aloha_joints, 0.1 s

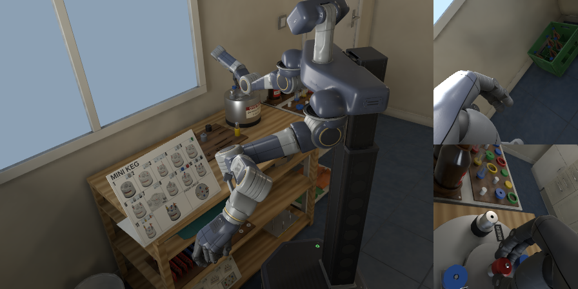R joints 61 74 1 28 -38 -115 102, 247 -734 216, -1 0 -100, -100 -7 1, 16, tips 14 30 124, 24 61 125, 6 61 125, -10 43 56, -22 42 51. L joints 3 73 69 97 -39 -99 -65, 445 501 258, 0 0 -100, -95 -33 0, 45, tips 15 -17 124, 24 -76 126, 7 -77 125, -10 -40 66, -21 -40 60. Torso joints 601. Base. Camera 406 1125 979, 1 -85 -52, -100 4 -8
[0.049, 1.277, 1.202, 1.691, -0.673, -1.725, -1.126, 0.46, 0.015, -0.017, 0.124, 0.024, -0.076, 0.126, 0.007, -0.077, 0.125, -0.010, -0.040, 0.066, -0.021, -0.040, 0.060, 1.060, 1.296, 0.017, 0.492, -0.665, -2.006, 1.789, 0.16, 0.014, 0.030, 0.124, 0.024, 0.061, 0.125, 0.006, 0.061, 0.125, -0.010, 0.043, 0.056, -0.022, 0.042, 0.051, 0.601, 0.000, 0.000, 0.000]

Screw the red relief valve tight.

[0.050, 1.277, 1.202, 1.690, -0.673, -1.724, -1.126, 0.46, 0.015, -0.017, 0.124, 0.024, -0.076, 0.126, 0.007, -0.077, 0.125, -0.010, -0.041, 0.065, -0.021, -0.040, 0.060, 1.060, 1.295, 0.017, 0.499, -0.663, -2.009, 1.785, 0.01, 0.017, 0.041, 0.121, 0.022, 0.055, 0.123, 0.006, 0.057, 0.123, -0.010, 0.044, 0.056, -0.022, 0.042, 0.051, 0.601, 0.000, 0.000, 0.000]
